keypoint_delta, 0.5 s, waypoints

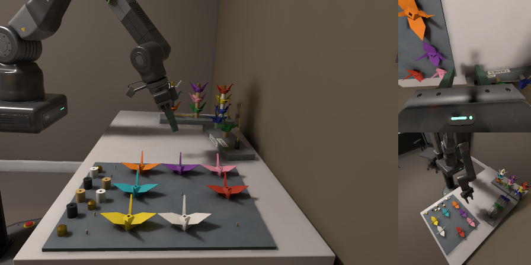R -63 257 864, 39 92 6, -15 -1 99, 48. Base. Camera 381, 2 31 95, 100 -7 0

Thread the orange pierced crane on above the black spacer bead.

R395532381498500494505500495 B500500500
